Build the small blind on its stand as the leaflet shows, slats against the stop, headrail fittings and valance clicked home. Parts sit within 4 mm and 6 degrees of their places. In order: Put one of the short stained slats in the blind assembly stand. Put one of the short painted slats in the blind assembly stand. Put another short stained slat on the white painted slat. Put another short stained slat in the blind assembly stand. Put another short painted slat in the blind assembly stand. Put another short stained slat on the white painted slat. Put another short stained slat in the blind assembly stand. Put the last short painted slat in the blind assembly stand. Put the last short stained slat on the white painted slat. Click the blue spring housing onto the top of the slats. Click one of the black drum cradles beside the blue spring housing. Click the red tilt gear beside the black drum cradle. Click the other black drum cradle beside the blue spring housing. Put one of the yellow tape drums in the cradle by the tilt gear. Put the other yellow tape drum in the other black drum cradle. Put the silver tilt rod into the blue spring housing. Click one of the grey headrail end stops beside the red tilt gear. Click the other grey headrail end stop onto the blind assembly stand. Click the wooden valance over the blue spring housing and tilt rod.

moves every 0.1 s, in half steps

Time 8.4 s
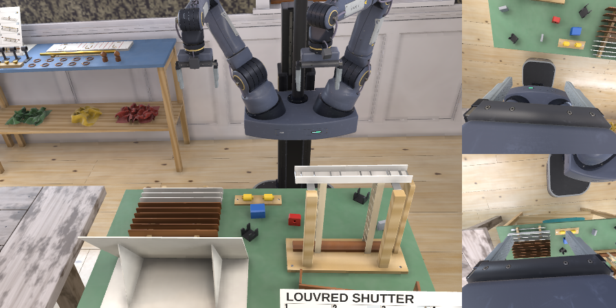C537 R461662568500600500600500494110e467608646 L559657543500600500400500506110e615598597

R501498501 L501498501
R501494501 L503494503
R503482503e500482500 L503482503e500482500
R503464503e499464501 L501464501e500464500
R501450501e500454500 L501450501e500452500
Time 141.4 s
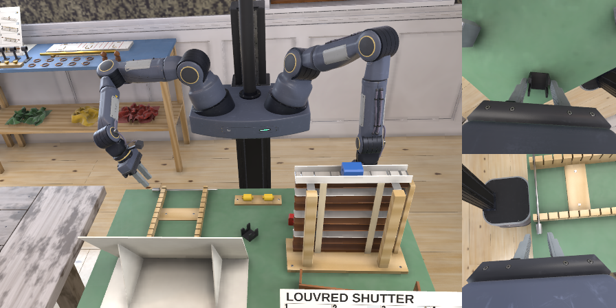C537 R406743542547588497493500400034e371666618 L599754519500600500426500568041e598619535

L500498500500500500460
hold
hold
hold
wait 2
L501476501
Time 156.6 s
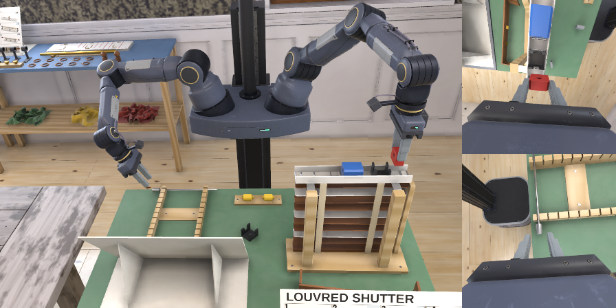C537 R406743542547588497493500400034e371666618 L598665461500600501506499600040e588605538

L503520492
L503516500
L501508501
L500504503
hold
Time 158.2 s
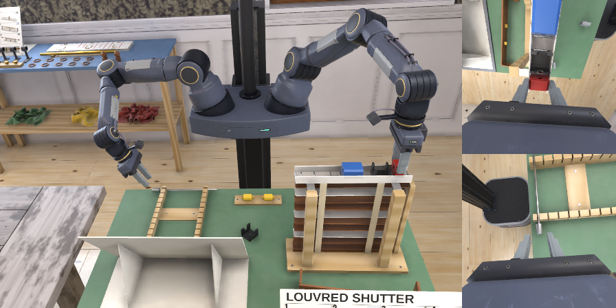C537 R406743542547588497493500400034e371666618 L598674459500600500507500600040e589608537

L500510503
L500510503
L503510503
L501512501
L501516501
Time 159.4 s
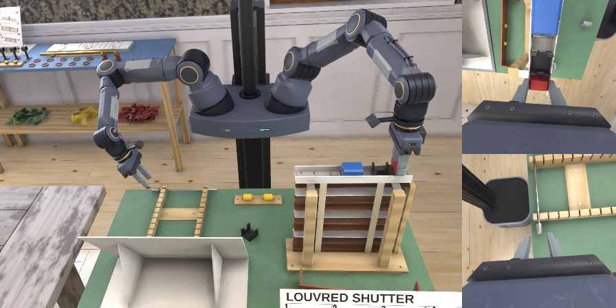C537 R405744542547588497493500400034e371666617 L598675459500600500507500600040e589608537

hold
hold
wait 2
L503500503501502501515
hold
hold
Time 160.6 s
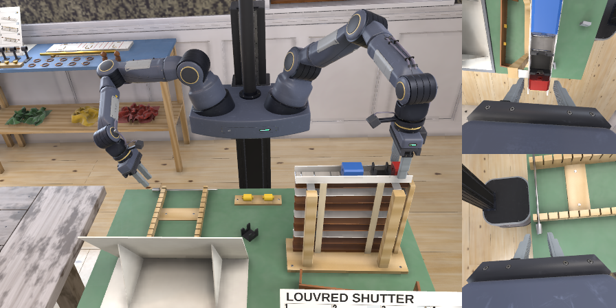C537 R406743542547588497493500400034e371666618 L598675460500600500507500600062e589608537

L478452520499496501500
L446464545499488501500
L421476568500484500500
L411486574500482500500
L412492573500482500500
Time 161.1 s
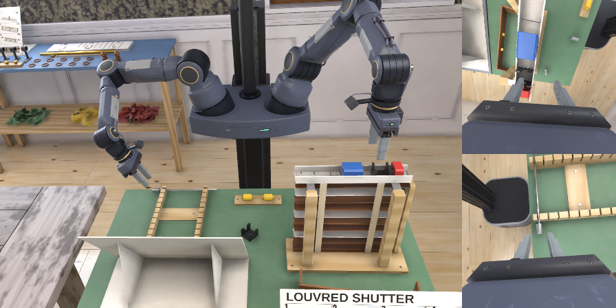C537 R406743542547588497493500400034e371666618 L583667471500600499497501600062e586595549

L414494572501482501500
L411494571501482501500
L408500571501482501500
L409512563500482500500
L403528554500480500500
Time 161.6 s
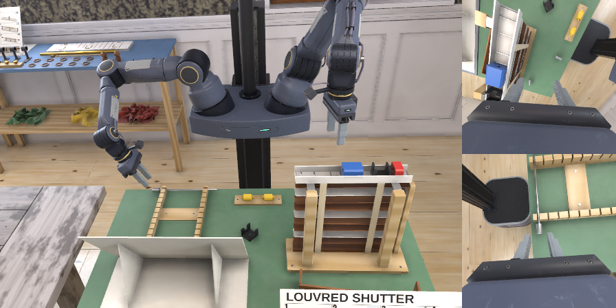C537 R406743542547588497493500400034e371666618 L560667489500600499480501598062e581585561

L409544539501478501500
L412562525501478501500
L420576510501478501500
L428584497500480500500
L433590488500482500500
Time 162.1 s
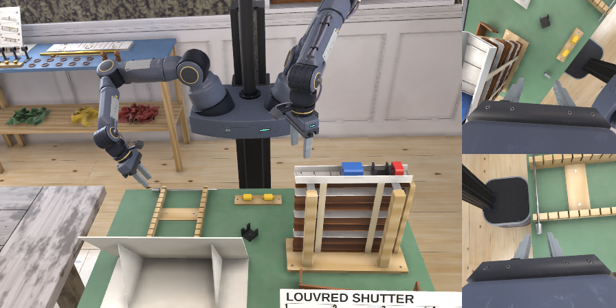C537 R406743542547588497493500400034e371666617 L537684494500600500462500592062e573588553

L439590482499482501500
L439594482499482501500
L439594482499482501500
L441590483499484501500
L441590483500482500500
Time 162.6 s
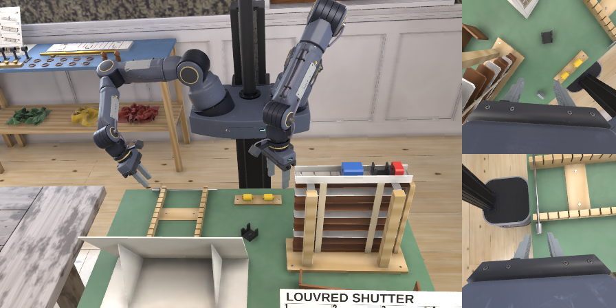C537 R405743542547588497493500400034e371666618 L521708489500600500448500585062e559599535

L441592483500482500500
L439594482499482501500
L441590483499484501500
L441590483499484501500
L448578484499484501500
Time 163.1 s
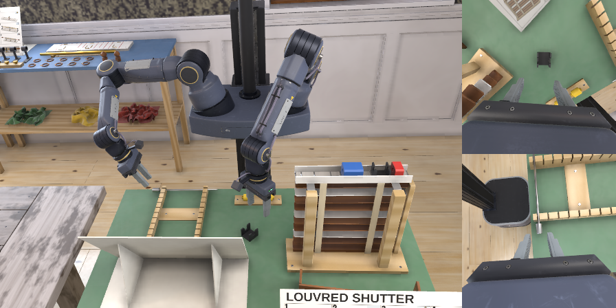C537 R405743542547588497493500400034e371666618 L505733484500600500435500576062e542617523

L461556489499488501500
L478534493499492501500
L490516498
hold
L500500500
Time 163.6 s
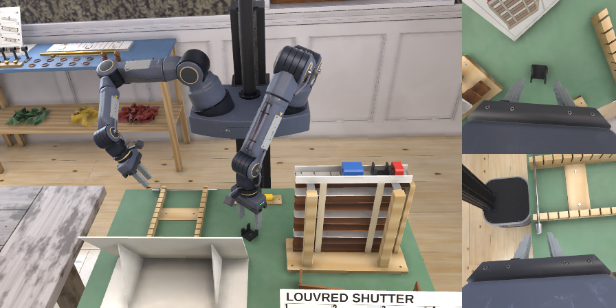C537 R406743542547588497493500400034e371666618 L499742483500600500430500572062e536625520

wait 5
L503498503
hold
hold
L503498500
hold
L501500501
L500516500
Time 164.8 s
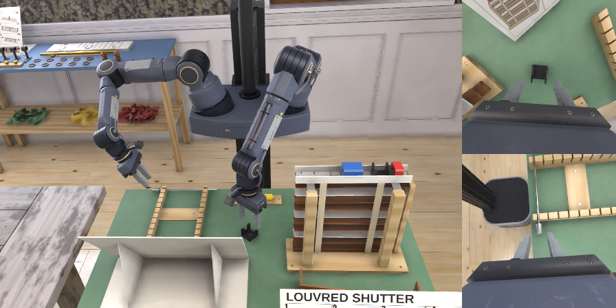C537 R406743542547588497493500400034e371666618 L499742482500600500430500572062e536625520

L499532499501502499500
L500542497
L499540499
L501538501
L501530501
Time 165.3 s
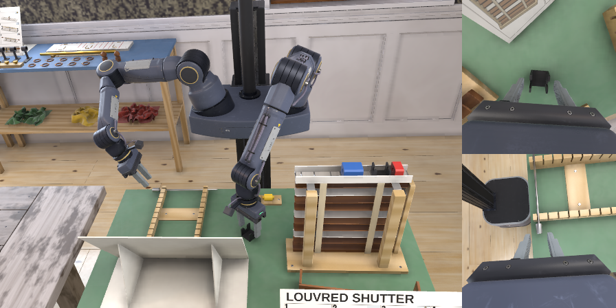C537 R405743542547588497493500400034e371666618 L498752482500600501431500572062e533633518

L501518501
hold
hold
L504498502500500500460
L503498500500500500460
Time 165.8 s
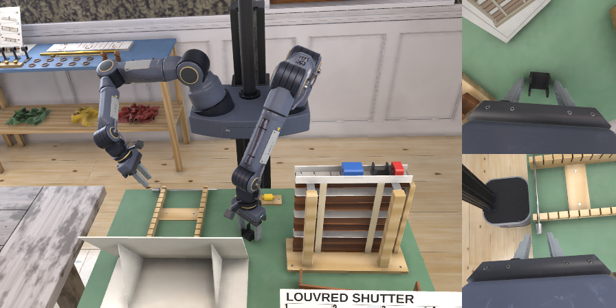C537 R405743542547588497493500400034e371666618 L498754482500600501431500572062e533635517

L501498501499500501460
hold
L501498501500500500460
L501498501500500500460
L501500501500500500490
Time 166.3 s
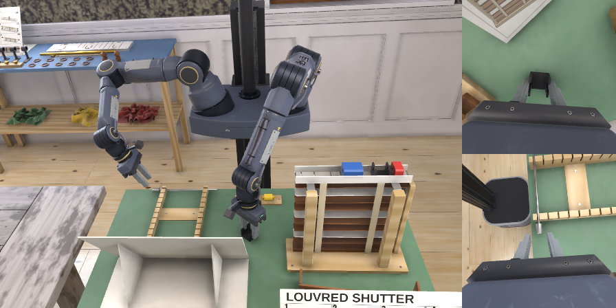C537 R405743542547588497493500400034e371666618 L498754482500600500431500572039e533634517

L501498501500500500490
L501498501500500500490
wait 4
L503476500
L504452502
L511424501500496500500
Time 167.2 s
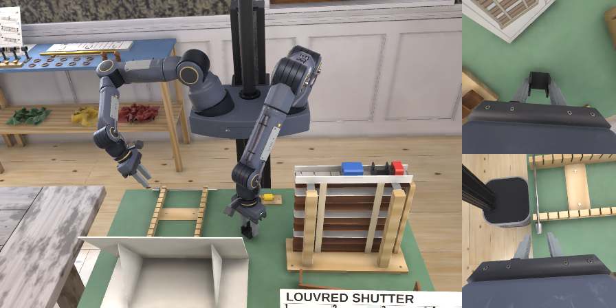C537 R405743542547588497493500400034e371666618 L498749482500600500431500572039e534631518

L520408498500490500500
L527398494500484500500
L532396493500480500500
L534398493500480500500
L534400493500480500500
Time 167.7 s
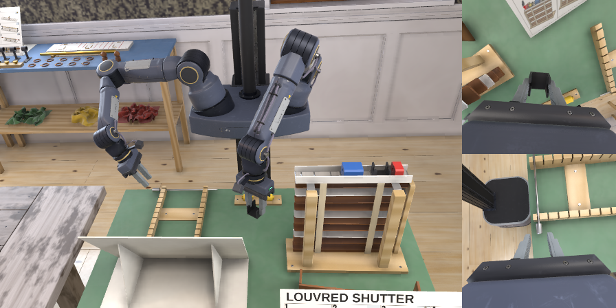C537 R406743542547588497493500400034e371666618 L505724480500600500422500562039e542613525

L533398492500480500500
L534396493501480499500
L534400493501482499500
L534400493500482500500
L536398492500480500500
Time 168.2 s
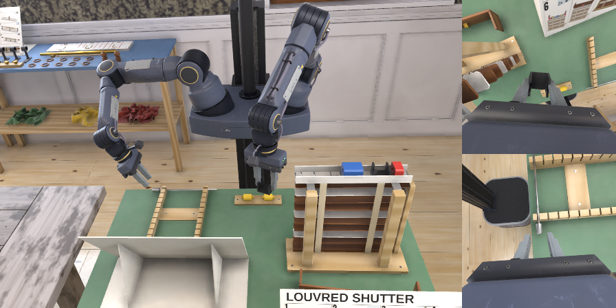C537 R405743542547588497493500400034e371666618 L513698478500600500412500548039e550599535

L536396492500480500500
L534398493500480500500
L536400492500480500500
L545410487500478500500
L562420479500476500500
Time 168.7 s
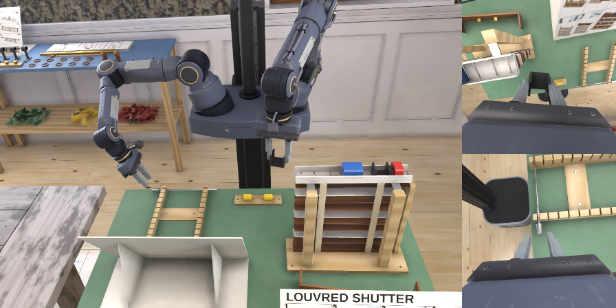C537 R405743542547588497493500400034e371666618 L522672475500600500405500530039e556592543

L579448472500476500500
L591474464500478500500
L596496460500480500500
L591510461500482500500
L570516470500486500500
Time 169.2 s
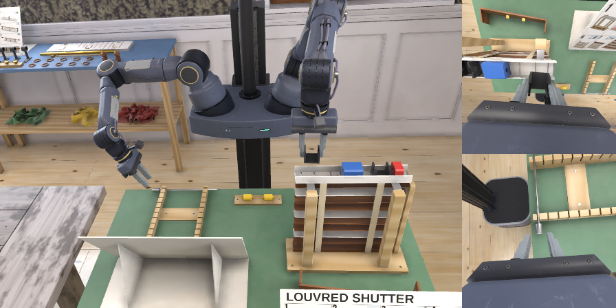C537 R406743542547588497493500400034e371666618 L544666465500600500401500511039e562594541

L545520481500490500500
L522522494
L508522500
L503516503
L501508501
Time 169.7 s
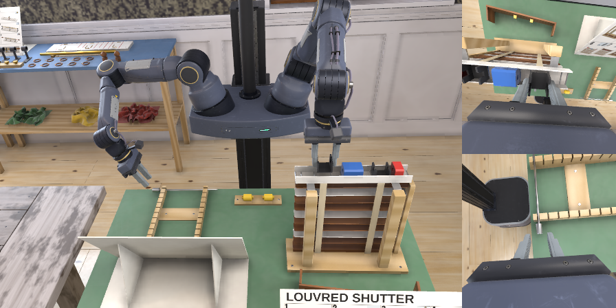C537 R405743542547588497493500400034e371666618 L550671463500600500400500507039e564596538

hold
hold
hold
L503502503
L503506503
L503508503
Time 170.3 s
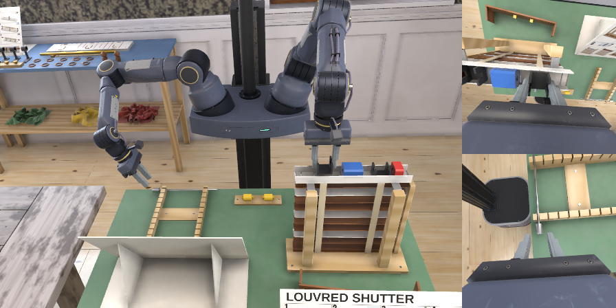C537 R406743542547588497493500400034e371666618 L550673463500600500400500507039e564597538

L503510503
L501510501
L501510501
L501510501
L503510503
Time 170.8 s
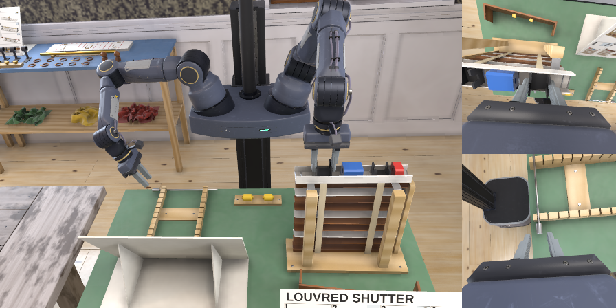C537 R406743542547588497493500400034e371666618 L550676463500600500400500507039e564597538

L503508503
L503508503
L501510501
L501510501
L503510503
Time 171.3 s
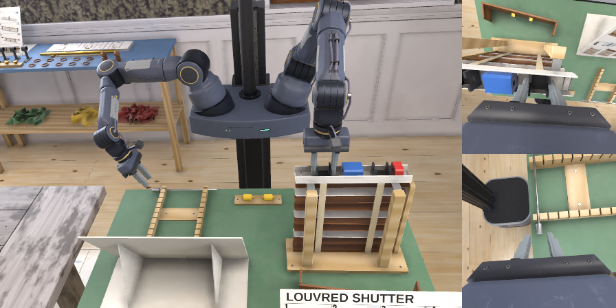C537 R406743542547588497493500400034e371666618 L550678463500600500400500507039e564598537

L503512503
L503516503500500500500
L503520503
L503524503
L503526503
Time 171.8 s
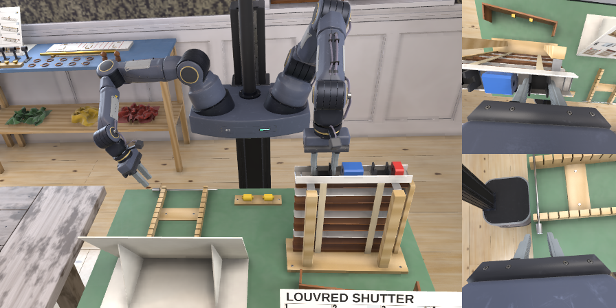C537 R405743542547588497493500400034e371666617 L550678463500600499400500507039e564598537

L503528503
L503500500500500500500
hold
hold
hold
hold
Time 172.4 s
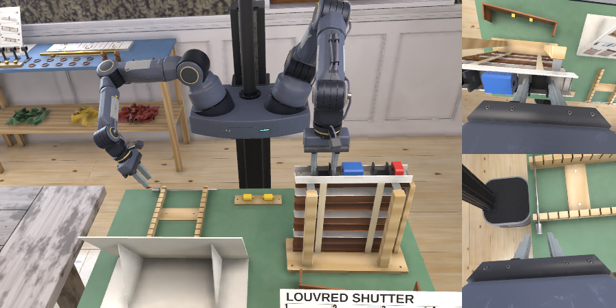C537 R405743542547588497493500400034e371666617 L550678463500600500400500507039e564598537

hold
L503498503
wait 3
L501498501500500500515
hold
hold
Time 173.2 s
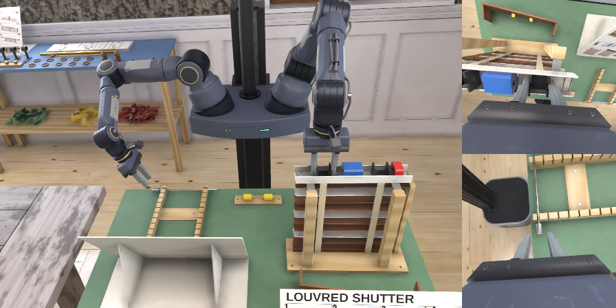C537 R406743542547588497493500400034e371666618 L550678463500600499400500507045e564597537

hold
L503498503
L503482506
L502460509500498500490
L494458532500486500500
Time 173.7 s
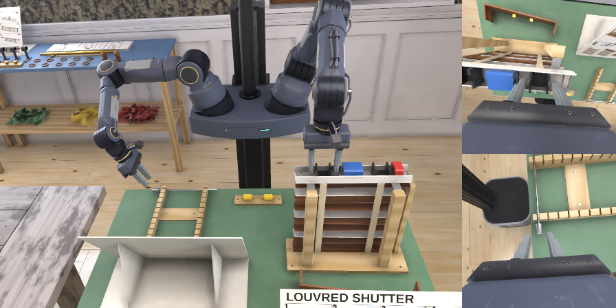C537 R406743542547588497493500400034e371666618 L550674463500600499400500507054e564596539

L487474563500472500500
L480494580500462500500
L479510578500462500500
L476528567501462501500
L477544558501462501500
